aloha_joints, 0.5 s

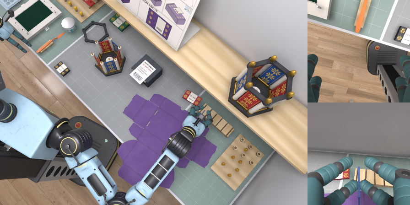R joints 110 125 -99 113 -95 44 -93, 418 -600 209, 83 -15 -53, -17 -99 0, 16, tips 19 -16 131, 19 16 131, -19 8 128, -19 -7 128. L joints 12 92 7 133 -76 102 -45, 325 322 190, 0 0 -100, 0 -100 0, 112, tips 19 66 131, 19 -66 131, -19 -66 131, -19 66 131. Torso joints 632. Base. Camera 121 -524 1154, 25 13 -96, 47 -88 0
[0.206, 1.603, 0.122, 2.323, -1.319, 1.788, -0.792, 1.00, 0.019, 0.066, 0.131, 0.019, -0.066, 0.131, -0.019, -0.066, 0.131, -0.019, 0.066, 0.131, 1.926, 2.179, -1.731, 1.967, -1.665, 0.759, -1.623, 0.14, 0.019, -0.016, 0.131, 0.019, 0.016, 0.131, -0.019, 0.008, 0.128, -0.019, -0.007, 0.128, 0.632, 0.000, 0.000, 0.000]

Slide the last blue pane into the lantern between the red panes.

[0.206, 1.603, 0.123, 2.322, -1.318, 1.787, -0.793, 1.00, 0.019, 0.066, 0.131, 0.019, -0.066, 0.131, -0.019, -0.066, 0.131, -0.019, 0.066, 0.131, 1.918, 2.036, -1.697, 2.261, -1.920, 0.852, -1.163, 0.14, 0.019, -0.017, 0.132, 0.019, 0.017, 0.131, -0.019, 0.001, 0.125, -0.019, -0.001, 0.125, 0.632, 0.000, 0.000, 0.000]
